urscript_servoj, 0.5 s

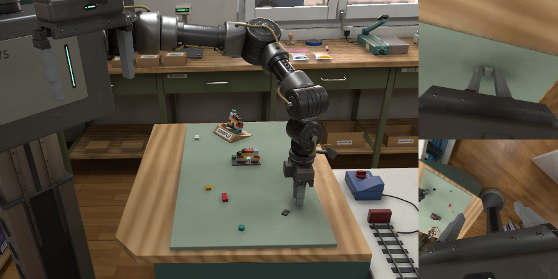R joints 154 0 -127 95 -46 61 -172, 455 -41 1362, 0 0 -100, 0 -100 0, 110. L joints 82 54 -111 79 -62 0 -20, 511 482 889, 0 -1 -100, 69 -73 0, 28. Torso joints 845. Base. Camera 970 -316 1545, -63 63 -46, 72 70 -3
servoj([2.6807, -0.0004, -2.2249, 1.6528, -0.7988, 1.0561, -3.0084]) # right
rq_move(0) # right
servoj([1.4260, 0.9348, -1.9341, 1.3847, -1.0826, 0.0058, -0.3490]) # left
rq_move(191) # left
set_torso([0.845])
set_base([0.000, 0.000, 0.0000])

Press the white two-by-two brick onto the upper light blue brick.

servoj([1.4221, 0.9346, -1.9343, 1.3829, -1.0797, 0.0051, -0.3500]) # left
rq_move(239) # left
set_base([0.000, 0.000, 0.0002])
